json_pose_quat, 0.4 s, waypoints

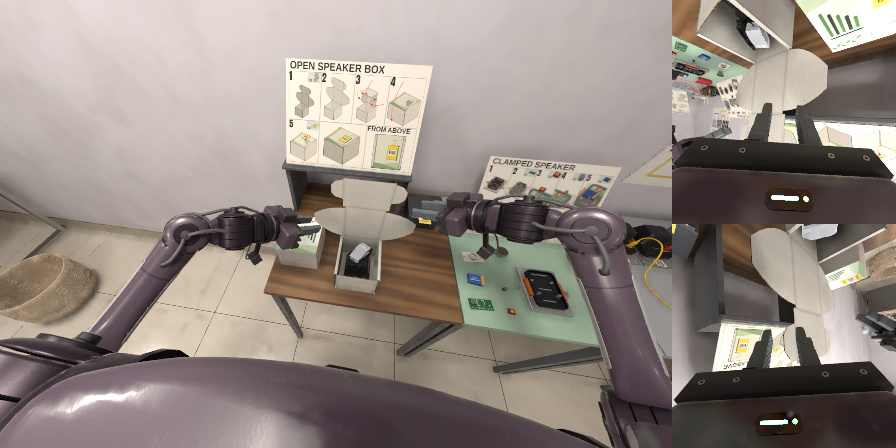R 540 -141 319, 52 66 -53, -79 62 0, 30. L 483 139 267, 61 -57 -56, 68 73 -1, 30. Base. Head 10 52. Camera 128 13 745, 61 10 -79, 17 -99 0
{"right": {"position": [0.540, -0.141, 0.319], "rotation": [0.434, -0.384, 0.787, 0.210], "gripper": 0.030}, "left": {"position": [0.483, 0.139, 0.267], "rotation": [0.438, 0.320, 0.822, -0.175], "gripper": 0.030}, "base": [0.000, 0.000, 0.000], "head": [0.166, 0.907]}

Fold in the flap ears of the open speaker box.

{"right": {"position": [0.552, -0.136, 0.326]}, "left": {"position": [0.549, 0.133, 0.324], "rotation": [0.438, 0.377, 0.789, -0.210]}}
